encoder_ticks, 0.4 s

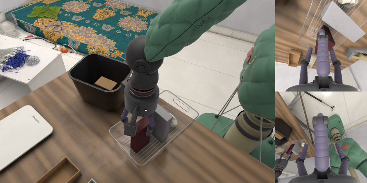R joints -23 35 14 76 -21 64 34, 563 11 300, 0 0 -100, 0 -100 0, 102. L joints 36 27 14 93 -28 38 -68, 446 494 119, -1 0 -100, -79 -61 0, 64. Torso joints 170. Camera 331 789 600, 27 -62 -74, -90 -43 4
1782,2450,2212,2917,1813,2771,2438,102,2460,2355,2206,3102,1733,2475,1280,64,170

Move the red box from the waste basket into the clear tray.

1782,2449,2213,2918,1813,2771,2438,102,2444,2306,2189,3120,1754,2519,1265,102,170
